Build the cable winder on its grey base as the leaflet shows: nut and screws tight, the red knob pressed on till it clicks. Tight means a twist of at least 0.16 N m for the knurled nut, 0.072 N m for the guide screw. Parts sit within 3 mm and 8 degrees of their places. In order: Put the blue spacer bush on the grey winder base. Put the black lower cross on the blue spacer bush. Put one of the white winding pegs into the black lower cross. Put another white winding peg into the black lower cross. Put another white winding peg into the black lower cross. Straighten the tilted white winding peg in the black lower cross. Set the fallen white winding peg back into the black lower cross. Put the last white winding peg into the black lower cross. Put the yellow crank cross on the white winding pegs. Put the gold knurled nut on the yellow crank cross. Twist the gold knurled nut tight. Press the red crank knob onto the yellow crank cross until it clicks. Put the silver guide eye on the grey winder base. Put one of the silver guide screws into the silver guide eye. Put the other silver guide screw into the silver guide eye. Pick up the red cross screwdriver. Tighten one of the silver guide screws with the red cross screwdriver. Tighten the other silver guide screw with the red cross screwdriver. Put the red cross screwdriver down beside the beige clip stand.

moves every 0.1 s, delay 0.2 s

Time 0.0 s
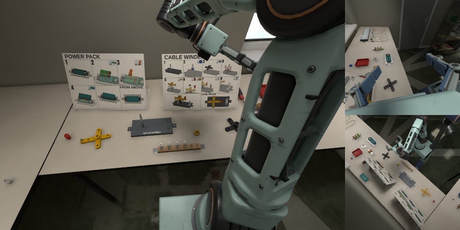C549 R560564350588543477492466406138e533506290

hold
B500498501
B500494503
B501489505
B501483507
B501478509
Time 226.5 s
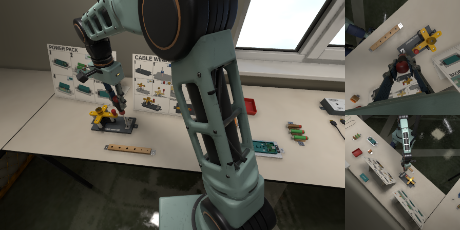C549 R443611359499600499417500556030e503516300

R500503500500561499500
R500503500500560499500
R499503500500560499500
R499503500500555499500
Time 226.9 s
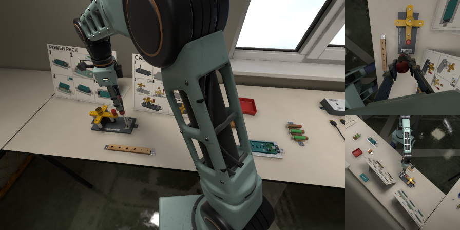C549 R443611359499600499493501600030e499515296

R500503500500535499500
R500503500500513500500
hold
hold
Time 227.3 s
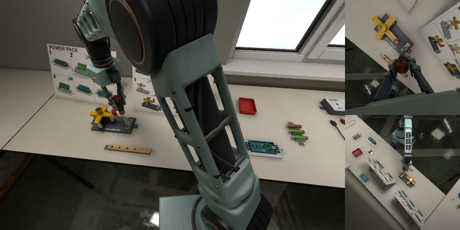C549 R443611359500600499562501579030e496515294

R500499500500501500500
R500496500500497500500
R500496500500476500500e506498504
R500498500500453500500e509499508
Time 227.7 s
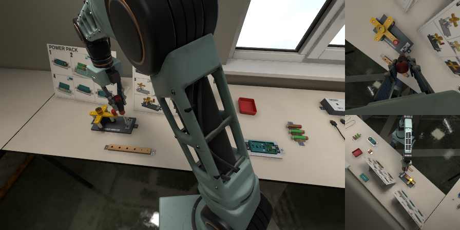C549 R443611358500600499563501578030e496515293

R500499501500443501500
R500499500500442501500
R500499500501442501500
R500500500501441501500
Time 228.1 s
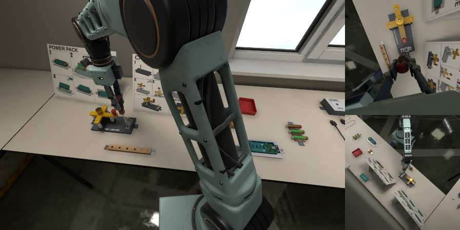C549 R443610358500600499499501600030e499515296

R500500500500441500500
R500500500500441500500
R500500500500441500500
R500500500500441500500
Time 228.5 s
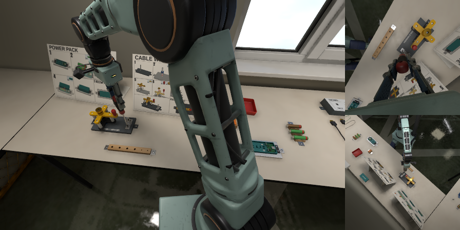C549 R443610358500600499421500562030e502515299

R500500501500441501500
R500500501500441501500
R500500500500441500500
R500500500500442500500e509504511
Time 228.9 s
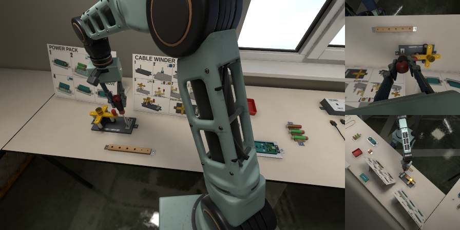C549 R443610359499600499403499477030e506516302

R500500500500442500500
R500499500500441501500
R499499500500440501500
R500500500500441500500
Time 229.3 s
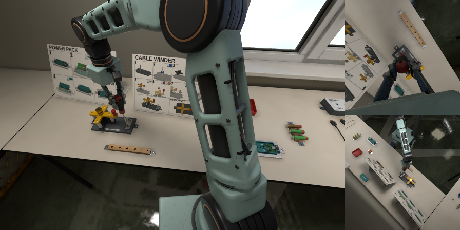C549 R442610359500600499457499410030e509517306

R500501500500442500500
R500500500501442500500e511507512
R500500500501442501500
R500500500500441501500
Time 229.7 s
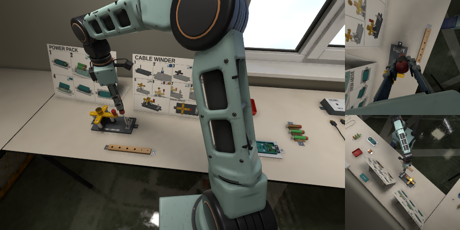C549 R442610359500600499545499411030e513519311

R500500499499441500500
R500500500500442500500
R499500500500442501500
R500500499500441501500
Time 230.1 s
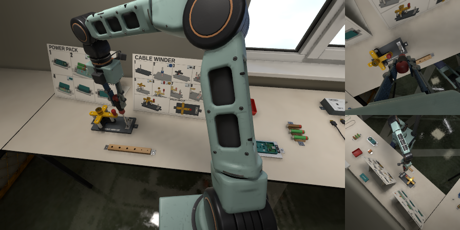C549 R442610358500600499598500479030e517523316

R500500500500441500500
R500500500500446500500
R500503500500467500500
R500506499500491500500
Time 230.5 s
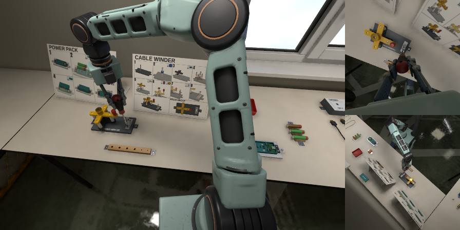C549 R442610358500600499578501562030e521527322

R500505499500523500500e499498498
R500503500500547500500
R500503501500557500500
R499503500500561499500
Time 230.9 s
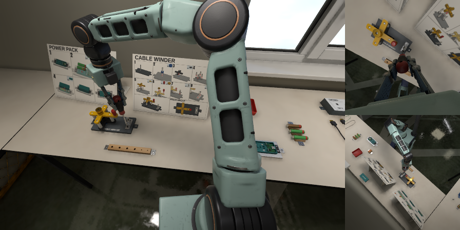C549 R442611358499600499581501559030e522529323

R499503500500561499500
R500503500500559500500
R500503501500561500500
R499503501500561500500
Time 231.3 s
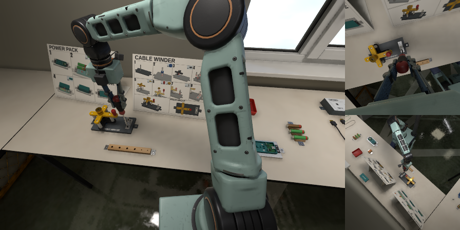C549 R442611358500600499597500474030e518524318

R499503500500561499500
R499503500501560499500
R500503501501560500500
R500503501500560500500e494495491
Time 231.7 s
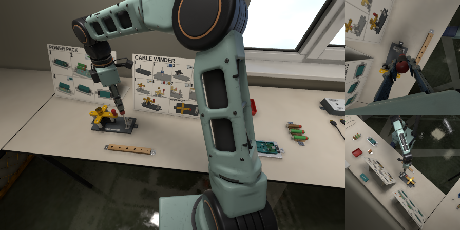C549 R442611359500600499539499408030e513520312

R500503501500559500500
R500503501500560499500
R500503500501560499500
R500503500501560499500
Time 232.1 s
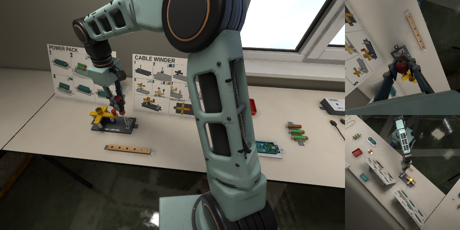C549 R442611359499600498453498412030e510518308

R500503501500560499500
R500503501500560499500
R500503500500559499500
R501503500501561499500
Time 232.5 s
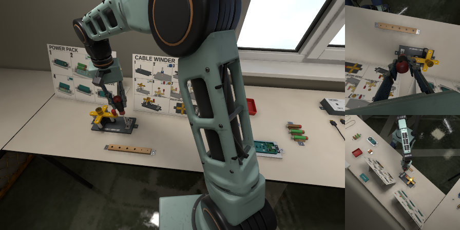C549 R442611359499600498402499482030e506517303

R500503500500560499500
R500503500500561499500
R500503500500560499500
R500503500500561499500
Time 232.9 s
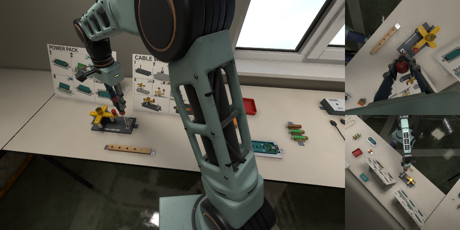C549 R442611359499600499424500565030e502516300

R500503500500560499500
R500503500500560499500
R500503500500560499500
R500503500500557499500e494500496
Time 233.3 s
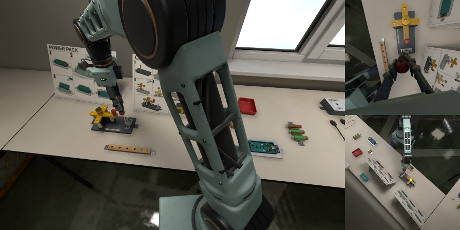C549 R443611359499600499504501600030e498515296

R500503500500535499500
R500503500500513500500
hold
hold
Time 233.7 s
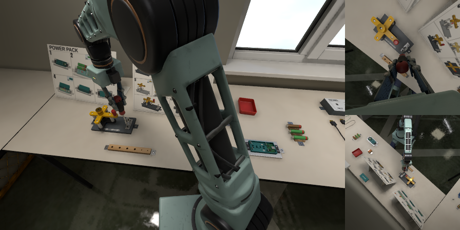C549 R443612359499600499563501578030e496515294

R500499500
R500496500500497500500
R500496500500476500500
R500498500500453500500
R500499500500444501500
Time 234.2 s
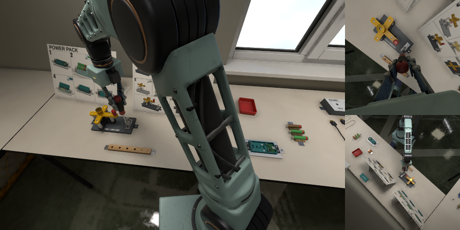C549 R443611358499600499562501579030e497515294

R500499500500442501500
R500499500501441501500
R500500500501440501500
R500500500500440500500
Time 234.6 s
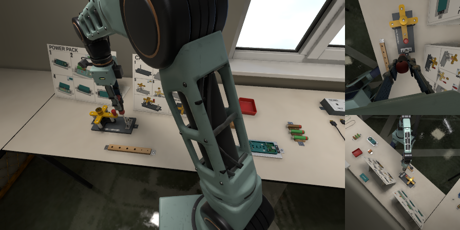C549 R443610358500600499488501599030e499515296

R500500500500442500500
R500500501500441500500
R501500500500441501500
R500500500500441501500
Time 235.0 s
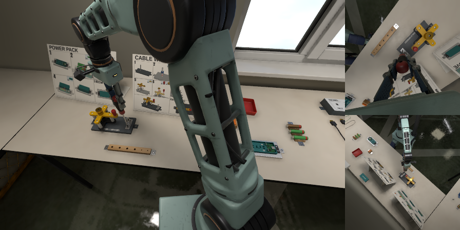C549 R443610358500600499415500553030e503515299

R500500500500441500500
R500500500500441500500
R500500501500440500500e510504511
R500499500500441501500
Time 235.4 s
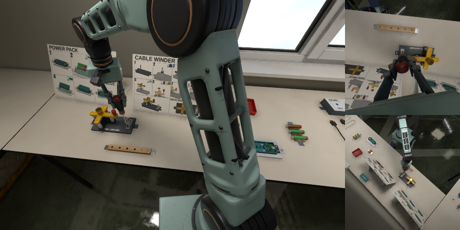C549 R443610358500600499406499467030e506516302

R500500500500441501500
R500500500501441500500
R499500500501441500500
R499500500500441500500
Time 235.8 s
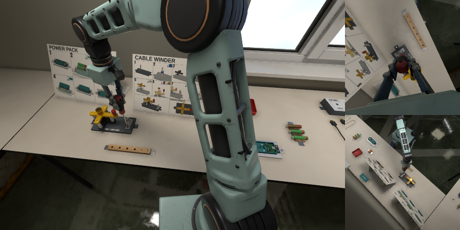C549 R443610358499600499468499405030e510518307

R500500500500441500500
R500500500500441501500e511508514
R500500500500441501500
R500500500500441500500
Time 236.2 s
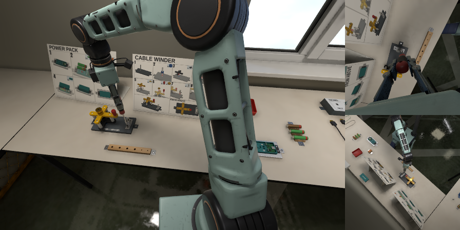C549 R442610359500600500554500416030e513520311

R500500499500441500500
R500500500500441500500
R500500500500441501500
R500500500500442501500
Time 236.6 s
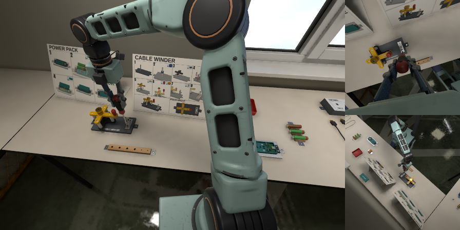C549 R442610358500600499599500490030e518523317

R500500500500445500500
R500503500500466500500e505510511
R500506500500492500500
R500505500500523500500
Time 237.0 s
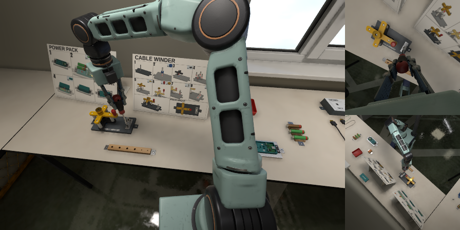C549 R442610358500600499572501570030e521528322

R500503500500547500500
R499503500500557499500
R499503500500559499500
R500503500500560500500
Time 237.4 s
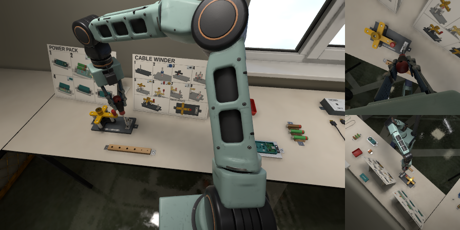C549 R442611359499600499587501549030e521527322

R500503500500560500500
R499503500500560500500
R499503500500561499500
R499503500500560500500e492494490
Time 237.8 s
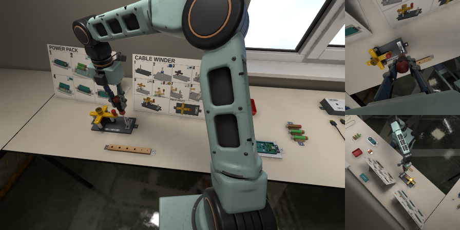C549 R442611359499600499593500463030e516522316

R500503500500560500500
R500503501500560500500
R499503500500560499500
R499503500500560499500
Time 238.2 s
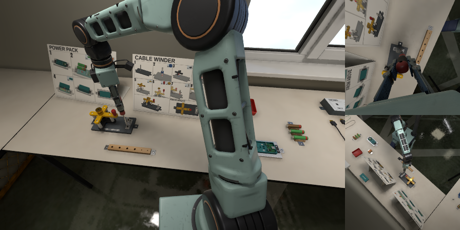C549 R442611359499600499529499404030e512519311

R500503500501561500500
R500503500501560500500
R500503501500561499500
R500503501500561499500
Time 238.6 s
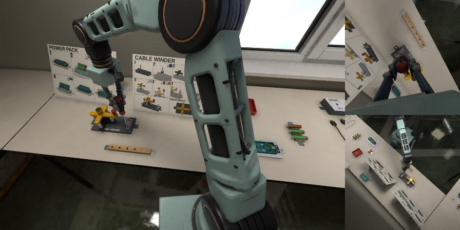C549 R442612358499600499444499417030e508517306

R500503501500561499500
R500503500501560499500
R500503500500560499500
R501503500500560499500
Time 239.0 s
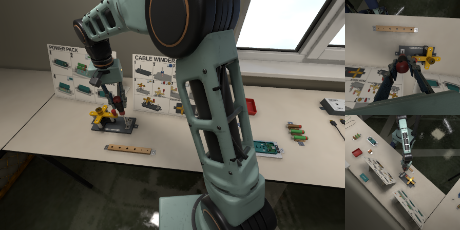C549 R442612359499600498400499493030e504516302

R500503500500560499500
R500503500500560499500
R500503500500561499500
R500503500500560499500
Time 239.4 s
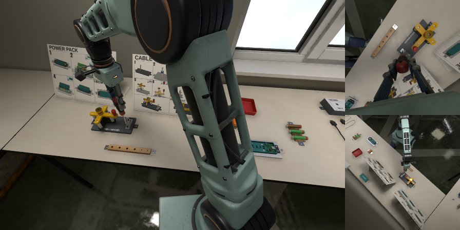C549 R442612359499600499432500573030e501516298

R500503500500560499500e494500495
R500503500500560499500
R500503500500557500500
R500503500500535500500
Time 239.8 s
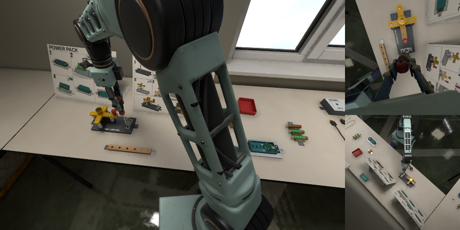C549 R442612359499600499515501599030e498515295

R499503500500513500500
hold
hold
R500499500
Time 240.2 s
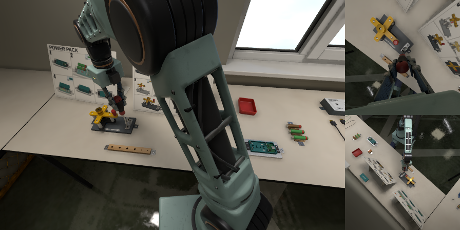C549 R443612359499600499563501577030e496515294

R500496500500497500500
R500496500500476500500
R500498500500453500500
R500499501500443501500
